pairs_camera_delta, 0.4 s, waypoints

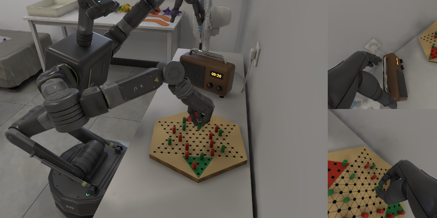R 121 48 858, 0 82 58, 100 5 -7, 0, tips 15 36 124, 17 57 125, 7 44 64, -10 41 57, -22 41 51. L 91 -360 1032, 0 82 57, -96 -17 24, 96, tips 15 12 123, 21 -106 124, 4 -106 125, -13 -107 122, -28 -104 102. Base. Camera 625, 0 -82 -57

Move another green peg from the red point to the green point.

R: position x=+10 y=+55 z=-78 rotation rx=-0.2 ry=+0.1 rz=+0.0 thumb thumb_x=+2 thumb_y=+10 thumb_z=-3 index index_x=+1 index_y=-9 index_z=-3 middle middle_x=+0 middle_y=+1 middle_z=-1 ring ring_x=-1 ring_y=+3 ring_z=-2 little little_x=+0 little_y=+1 little_z=-1 | L: position x=+0 y=+0 z=+0 rotation rx=+0.0 ry=-0.1 rz=+0.0 | base forward=+0 left=+0 turn_left=+0.0
